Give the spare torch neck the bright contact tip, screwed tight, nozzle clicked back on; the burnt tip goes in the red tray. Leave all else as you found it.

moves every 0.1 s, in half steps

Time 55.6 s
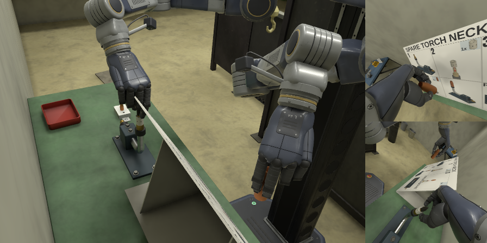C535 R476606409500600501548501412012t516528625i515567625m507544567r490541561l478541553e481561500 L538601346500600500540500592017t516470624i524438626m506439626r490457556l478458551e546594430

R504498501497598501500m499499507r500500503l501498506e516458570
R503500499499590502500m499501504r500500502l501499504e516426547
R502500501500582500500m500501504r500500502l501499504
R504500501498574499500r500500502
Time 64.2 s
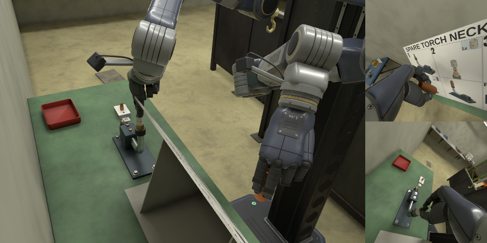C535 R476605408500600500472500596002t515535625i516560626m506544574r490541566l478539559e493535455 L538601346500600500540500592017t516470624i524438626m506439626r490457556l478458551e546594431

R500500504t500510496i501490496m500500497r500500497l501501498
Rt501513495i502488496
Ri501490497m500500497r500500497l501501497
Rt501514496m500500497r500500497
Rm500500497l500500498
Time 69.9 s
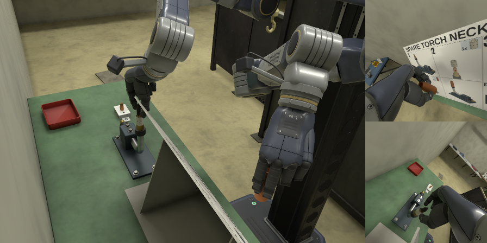C535 R476606409499600500449500586013t515527624i515566625m506543574r490540566l479539560e491535459 L538601346500600500540500592017t517471624i524438626m506440626r490457556l478458551e546594431

R502498501500546500500 Lt500485496
R503500503500528500500t500504500i500495500e506504483
R504500501500512500500t500504500i500495500
R502498501i500495500
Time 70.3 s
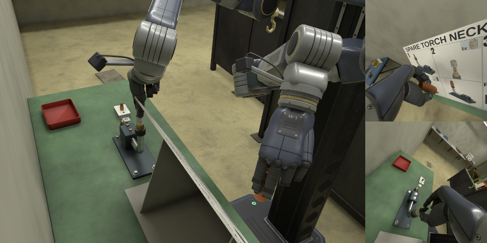C535 R476606409499600500471499596006t515531624i516562625m506544574r490540566l479539560e493535456 L538601346500600500540500592017t516471624i524438626m506439626r490457556l478458551e546594431

Rt500504500i501495500
Rt500504500i501495500
R502498501500490500500t500502499i501497499
R502498501500462500500t500507498i501493497m500500498r500500499l500500499
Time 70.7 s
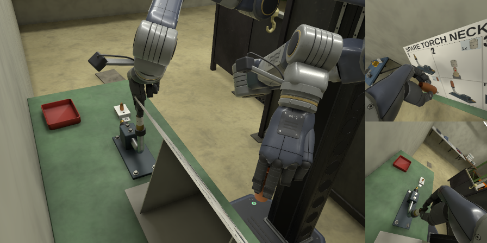C535 R476605409499600500469499595002t515534625i516558626m506544574r490540566l479539560e493535456 L538601346500600500540500592017t516471624i524438626m506439626r490457556l478458551e546594431

R501500503500430500500t501512496i502488495m500500497r500500497l501500497e498470529
R501498503500408500500i502487495m500500497
R501498503500396500500t501512496m500500497r500500497l501501497e483480566
R501500503501392498500m500500497r500500497l501500498e469508587
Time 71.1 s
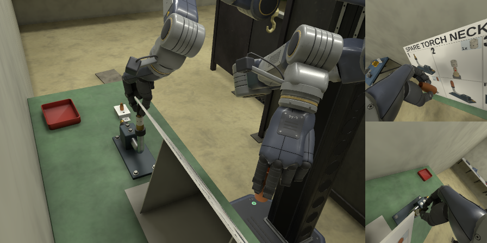C535 R476606409499600500418499557001t516535624i516557625m506544571r490540563l479540556e491529466 L539601346500600500540500592017t516471624i524438626m506439626r490457556l478458551e546594431

R501498503501392498500m500500497l500500498e464530602
R501498503500392500500m500500497r500500497l500500498
R501498503500390500500e480538616
R501498503498390499500m500500497r500501497l500501498
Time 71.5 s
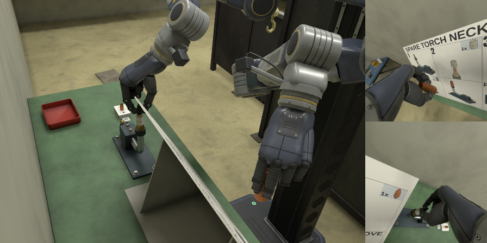C535 R476605409500600501403500477001t516535624i516557625m506544567r490540559l479540554e484535489 L538601346500600500540500592017t516471624i524438626m506439626r490457556l478458551e546594430

R501498503498396499500
R501498503498408499500m500500497r500501498l500501498e507528584
R501498503498418499500
R501498503498422499500
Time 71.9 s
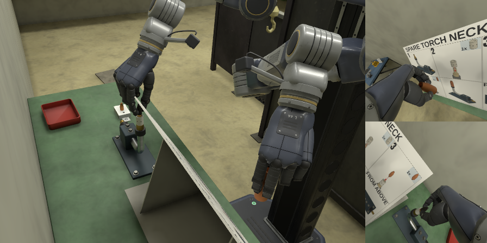C535 R476605409500600501442500418001t517535624i516558625m507544564r490541557l478541552e485542508 L538601346500600500540500592017t516471624i524438626m506439626r490457556l478458551e546594431

R501498503500424500500m500501498r500501499l500501499
R499498502501426498500e496552511
R499498502499424497500e493550495
R501498503499420497500t499510497r499501499
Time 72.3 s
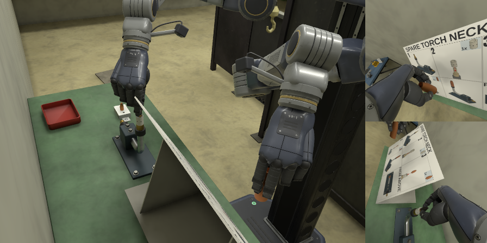C535 R476605409499600501489500401001t517536624i516558625m507545562r490542556l478542551e484553512 L538601346500600500540500592017t516471624i524438626m506439626r490457556l478458551e546594431

R501498503501416498500
R500498500503406499500e484542436
R500498500503396499500
R502498501501390496500e488508395
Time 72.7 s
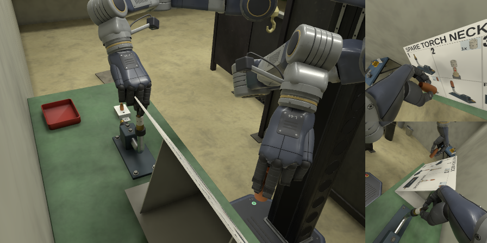C535 R476605408498600500562501422001t517536624i516559625m507545562r490543556l478542551e481563499 L538601346500600500540500592017t516471624i524438626m506439626r490457556l478458551e546594430

R502498501501390496500
R502498501503402499500
R504500501503420499500t499508497i501489496e508482407
R503498503503454499500t500503499i501496499
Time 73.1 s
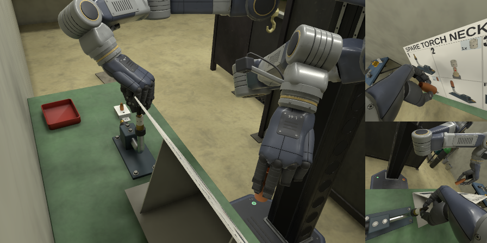C535 R476605408499600499597501477001t516536624i516559625m507545562r490543556l478542551e481560478 L538601346500600500540500592017t516471624i524438626m506439626r490457556l478458551e546594431

R501498503503490499500t501500500i500501500
R501500503503526499500t501498500i500502500
R502500501500556500500t501497500i500503500
R501498503500580500500t500496500i500504500
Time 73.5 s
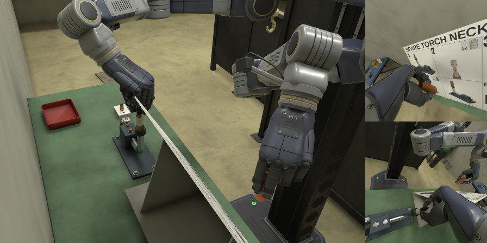C535 R476605408499600500595501469004t516534624i516561626m507545562r490543556l478542551e481561481 L538601346500600500540500592017t516471624i524438626m506439626r490457556l478458551e546594431

R503498503500598500500t499494500i499506499m500500502r500498503l500499501e500508603
R504498501498608499500i499504500m500499507r500498506l501498505
R504498501498610499500m500499505r500499504l500498504e513486597
R504498500498602499500m500499507r500500507l501498506
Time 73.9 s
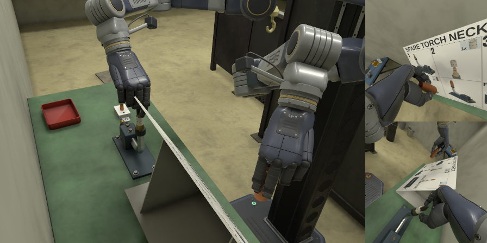C535 R475605409499600501546501411012t516528624i515567626m507544567r490541560l478540555e482561503 L538601346500600500540500592017t516471624i524438626m506439626r490457556l478458551e546594431

R504498500498592499500i500499500m500501504e517440558
R504498500498584499500m500501504l501500504
R504498500498578499500m500500502r500500502e515416510
R504500500498572499500l500500501e510442497
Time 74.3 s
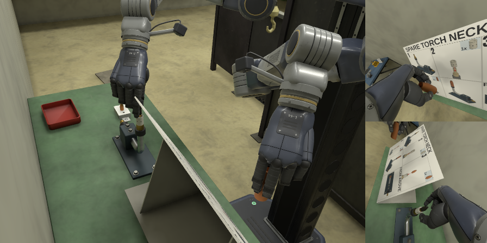C535 R476605409500600501490501400012t515528624i515567626m507544572r490541565l479539559e485545512 L538601346500600500540500592017t516471624i524438626m506439626r490457556l478458551e546594430

R504500501500572500500m500500502e499486487
R503500499500576500500m499500502e488518474
R501498498499580502500
R503498499500588500500
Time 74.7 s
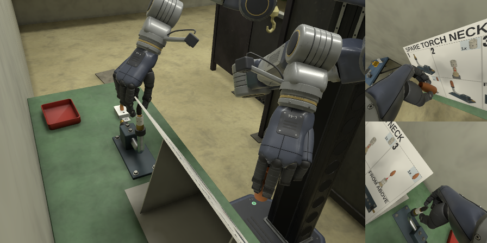C535 R476605409500600500439500421012t515528624i515567626m506544574r490540566l478539560e484544507 L538601346500600500540500592017t516471624i524438626m506439626r490457556l478458551e546594430

R503498499500596500500
R503498499502604501500
R503498499502608501500e497494383
R504498500502610501500
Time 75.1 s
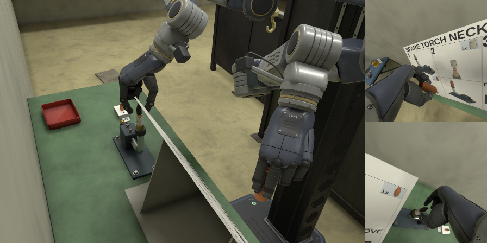C535 R476605409500600499400500493012t515528624i515567626m506544574r490540566l478539560e482542486 L538601346500600500540500592017t516471624i524438626m506439626r490457556l478458551e546594431

R504500501502610501500e513500392
R506502502503610499500e527474401
R506498502503610499500e535464406
R504496500502600501500e535472424
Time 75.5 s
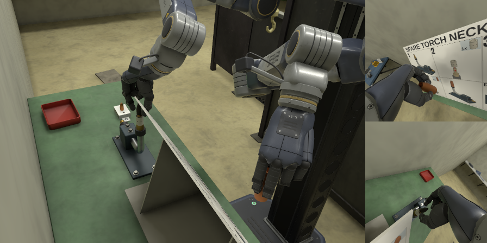C535 R476606409500600500421500561012t515528624i515567626m506544574r490540566l478539560e488538465 L538601346500600500540500592017t516471624i524438626m506439626r490457556l478458551e547594431

R504498500500582500500e528486444
R504498500500560500500t499503501i500494500e519496462
R502498501500540500500e514496475
R501498503500522500500t500504500i501494500
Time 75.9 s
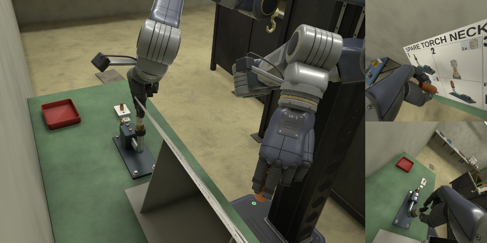C535 R476605409499600500468500595008t515530625i515562626m506544574r490540566l478539560e492535456 L538601346500600500540500592017t516471624i524438626m506439626r490457556l478458551e547594431

R501498503500508500500t500506500i501494500 Lt500485495m500505498
Rt500506500i500494500
Ri500494500
Rt500503498i500495498
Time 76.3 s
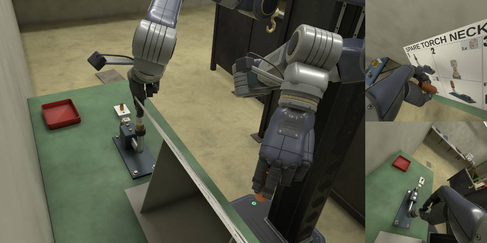C535 R476605409499600500472499596002t515533625i516558627m506544574r490540566l478539560e493535456 L538601346500600500540500592017t515470624i524438626m506439626r490457556l478458551e546594431

R502500501500480500500t501508497i502491496m501500498r500500498l501500498e502488505
R502500501500444500500t501513495i502487494m501500497r500500497
R502498501500414500500t501513496m500500497l501501497
R501498503500398500500m500500497r500500497
